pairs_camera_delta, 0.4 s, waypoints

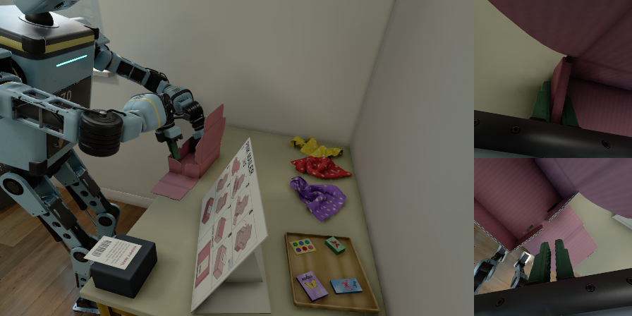R -237 -9 1049, 18 87 46, 68 22 -70, 9. L -114 -34 1280, 41 85 32, -31 46 -83, 9. Base. Camera 652, 7 -86 -51

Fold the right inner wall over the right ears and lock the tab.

R: position x=-27 y=+12 z=-18 rotation rx=+3.8 ry=+28.2 rz=+6.4 grip=+1 | L: position x=+1 y=+5 z=+2 rotation rx=-0.5 ry=+0.4 rz=-0.9 grip=-9 | base forward=+0 left=+0 turn_left=+0.0
